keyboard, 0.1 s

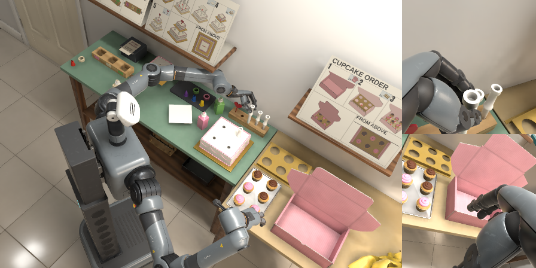R 292 1314 536, 0 100 0, 86 0 50, 96, tips 17 -13 122, 29 106 123, 6 107 125, -18 107 121. L 411 1466 1225, 51 67 -53, -72 0 -70, 10, tips 17 -31 123, 24 -56 124, 6 -60 124, -14 -42 57. Base. Camera 1632, 8 81 58, 100 -10 0

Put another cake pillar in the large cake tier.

L> d9 r4 s16 e2 x10
